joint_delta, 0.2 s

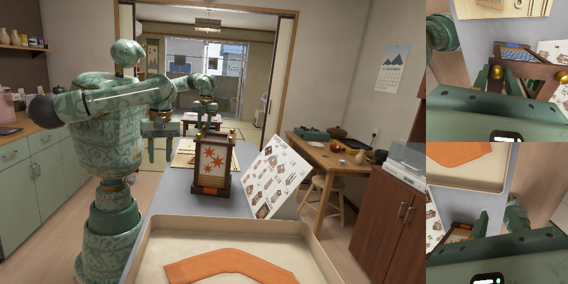R joints 118 75 -96 105 -127 129 43, 419 -419 1120, 0 0 -100, -86 -51 0, 40. L joints 114 16 -95 88 -109 110 121, 472 33 1118, -1 -1 -100, 100 -9 -1, 33. Torso joints 345. Base. Camera 669 -1091 1405, -12 95 -30, 99 15 7

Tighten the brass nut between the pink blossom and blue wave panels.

R500500500500500500500500 L491501510499487508643485 B500500500
